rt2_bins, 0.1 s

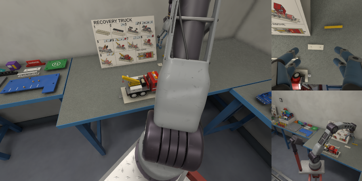R 661 -526 942, -1 1 -100, -45 -89 -1, 97, tips 18 -57 147, 18 57 147, -18 57 147, -18 -56 147. Base. Camera 299 134 1271, 48 -48 -73, -71 -70 0

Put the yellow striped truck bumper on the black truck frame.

0 135 112 126 128 128 129 58 128 128 128 128 128 128 128 128 128 128 128 128 128 128 128
